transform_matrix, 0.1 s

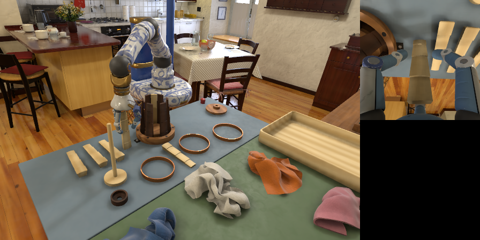R 415 -465 107, -2 -1 -100, -44 -90 1, 61, tips 0 -34 147, 30 17 147, -41 24 147. Base. Camera 1162 -840 598, -65 59 -49, 66 75 4
matrix: 0.899 -0.439 -0.015 0.415 -0.439 -0.899 -0.006 -0.465 -0.011 0.012 -1.000 0.107; gripper: 0.061; thumb: 0.000 -0.034 0.147; index: 0.030 0.017 0.147; middle: -0.041 0.024 0.147
base: 0.000 0.000 0.000

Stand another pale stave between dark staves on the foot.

matrix: 0.899 -0.439 0.004 0.415 -0.439 -0.899 -0.004 -0.466 0.006 0.002 -1.000 0.107; index: 0.030 0.018 0.147; middle: -0.040 0.024 0.147
